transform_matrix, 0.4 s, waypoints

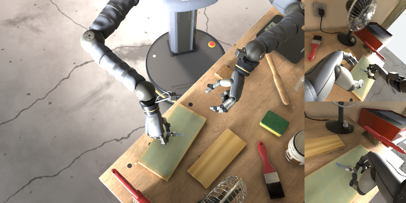R 691 -242 41, 12 38 -92, 95 -32 -1, 3, tips 18 34 106, 18 58 107, 6 45 63, -10 43 56, -22 42 51. L 644 -68 206, -4 -85 -52, -98 -6 17, 50, tips 15 -15 124, 23 -79 125, 6 -80 125, -10 -40 66, -22 -39 59. Camera 1116 -288 1342, -41 1 -91, 19 98 -8
right matrix: 0.297 0.948 0.117 0.691 0.870 -0.319 0.376 -0.242 0.393 -0.009 -0.919 0.041; gripper: 0.003; thumb: 0.018 0.034 0.106; index: 0.018 0.058 0.107; middle: 0.006 0.045 0.063; ring: -0.010 0.043 0.056; little: -0.022 0.042 0.051
left matrix: 0.178 -0.983 -0.041 0.644 -0.517 -0.058 -0.854 -0.068 0.837 0.173 -0.519 0.206; gripper: 0.050; thumb: 0.015 -0.015 0.124; index: 0.023 -0.079 0.125; middle: 0.006 -0.080 0.125; ring: -0.010 -0.040 0.066; little: -0.022 -0.039 0.059

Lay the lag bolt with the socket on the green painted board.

right matrix: 0.322 0.943 0.083 0.700 0.910 -0.333 0.246 -0.251 0.260 -0.004 -0.966 0.018; gripper: 0.000; thumb: 0.019 0.046 0.100; index: 0.021 0.046 0.101; middle: 0.006 0.044 0.063; ring: -0.011 0.043 0.056
left matrix: 0.178 -0.983 -0.041 0.644 -0.517 -0.058 -0.854 -0.067 0.837 0.173 -0.518 0.205; ring: -0.010 -0.040 0.065; little: -0.021 -0.039 0.059
